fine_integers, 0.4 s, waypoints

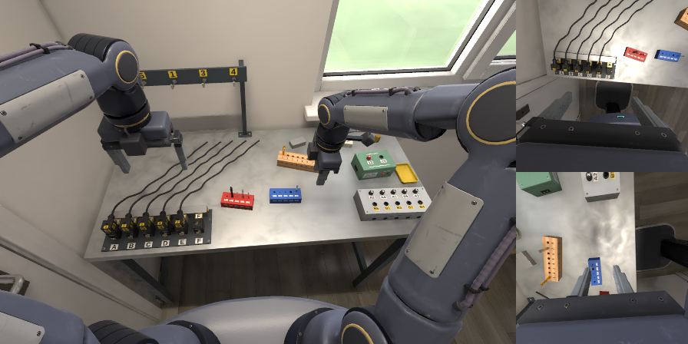R 468 -210 174, 0 0 -100, -100 6 0, 40. L 403 181 332, 0 0 -100, 0 -100 0, 110. Camera 47 -6 746, 61 -5 -79, -8 -100 0
46806,-21040,17444,21483,-22917,32,4030,40307,18115,33201,-31411,16,31,11000

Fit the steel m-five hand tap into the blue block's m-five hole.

done
